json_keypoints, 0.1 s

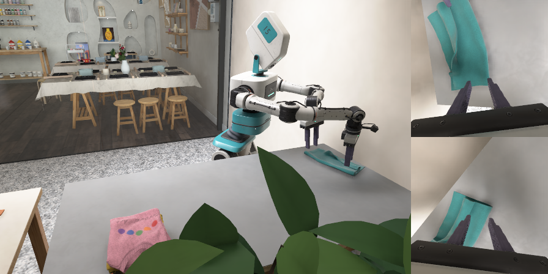R 623 -142 849, 5 17 -98, -8 -98 -17, 50. L 423 -29 845, 12 10 -99, -56 -82 -15, 46. Base. Camera 641 -1550 1478, -48 79 -38, 85 52 0
{"right": {"points": [617.1, -161.9, 966.9, 625.9, -107.4, 854.7, 620.5, -176.4, 842.7]}, "left": {"points": [408.9, -40.5, 963.6, 404.6, -55.7, 840.2, 441.3, -2.2, 849.7]}, "base": [0.0, 0.0, 0.000]}

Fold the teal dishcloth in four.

{"right": {"points": [623.9, -167.6, 963.3, 637.1, -112.5, 851.9, 624.3, -180.3, 838.9]}, "left": {"points": [406.2, -48.0, 961.5, 401.3, -61.7, 838.0, 438.5, -8.7, 848.0]}}
